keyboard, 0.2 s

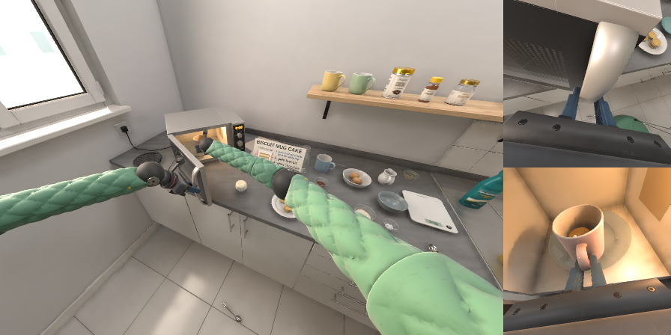R -309 582 925, -38 55 74, 89 0 46, 14. L -247 544 528, 49 77 41, 65 0 -76, 27. Base. Head -1 38. Camera 1592, 0 62 78, 100 -1 0

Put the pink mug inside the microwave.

R> a4 f8 w7 x14 L> x27
